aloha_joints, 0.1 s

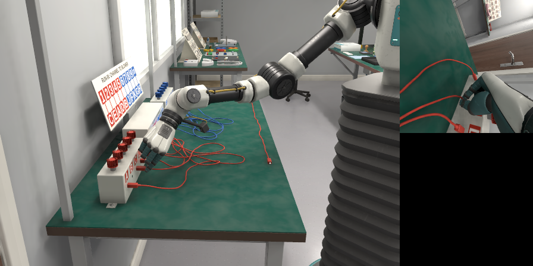R joints 39 24 51 42 -49 -80, 640 -448 44, 38 -38 -84, 71 71 0, 0, tips 17 41 125, 17 51 125, 6 45 63, -10 42 56, -22 42 51. Torso joints 387. Base. Camera 1160 372 507, -62 -70 -35, -74 67 -1
[0.686, 0.416, 0.883, 0.735, -0.854, -1.393, 0.00, 0.017, 0.041, 0.125, 0.017, 0.051, 0.125, 0.006, 0.045, 0.063, -0.010, 0.042, 0.056, -0.022, 0.042, 0.051, 0.387, 0.000, 0.000, 0.000]

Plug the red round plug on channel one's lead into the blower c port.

[0.656, 0.417, 0.931, 0.714, -0.837, -1.376, 0.00, 0.017, 0.057, 0.119, 0.019, 0.037, 0.120, 0.006, 0.044, 0.063, -0.010, 0.042, 0.056, -0.021, 0.042, 0.051, 0.387, 0.000, 0.000, 0.000]
